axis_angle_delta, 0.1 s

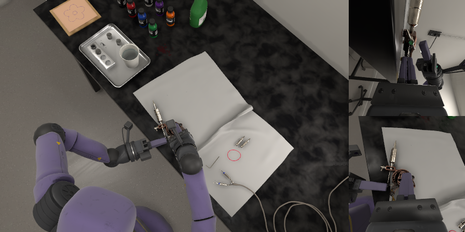R 436 181 58, 36 74 -57, 93 -22 31, 0. L 379 184 16, 92 -39 -2, 3 2 100, 0. Camera 222 -39 1034, 23 25 -94, 75 -67 1

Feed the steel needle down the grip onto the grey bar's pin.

right position: 0.0 0.0 0.0; gripper: 0.0
left position: 0.1 0.1 0.0; gripper: 0.2
